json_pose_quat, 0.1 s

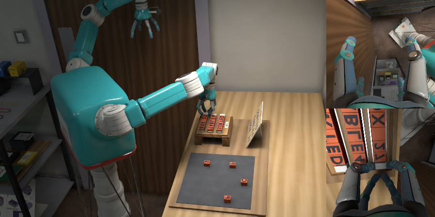R 533 -72 89, -14 -2 -99, -4 100 -1, 21, tips 0 -23 123, 25 0 123, 0 12 119, -13 0 119. L 420 301 419, 0 0 -100, 0 -100 0, 126, tips 0 73 123, 73 0 123, 0 -73 123, -73 0 123. Base. Camera -295 -1533 1092, 33 80 -50, 89 -44 -11
{"right": {"position": [0.533, -0.072, 0.089], "rotation": [0.073, 0.020, -0.997, 0.006], "gripper": 0.021, "thumb": [0.000, -0.023, 0.123], "index": [0.025, 0.000, 0.123], "middle": [0.000, 0.012, 0.119], "ring": [-0.013, 0.000, 0.119]}, "left": {"position": [0.420, 0.301, 0.419], "rotation": [0.000, 1.000, 0.000, -0.001], "gripper": 0.126, "thumb": [0.000, 0.073, 0.123], "index": [0.073, 0.000, 0.123], "middle": [0.000, -0.073, 0.123], "ring": [-0.073, 0.000, 0.123]}, "base": [0.000, 0.000, 0.000]}

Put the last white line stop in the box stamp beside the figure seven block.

{"right": {"rotation": [0.073, 0.019, -0.997, 0.006], "gripper": 0.028, "thumb": [0.000, -0.026, 0.123], "index": [0.028, 0.000, 0.123], "middle": [0.000, 0.017, 0.120], "ring": [-0.018, 0.000, 0.120]}}
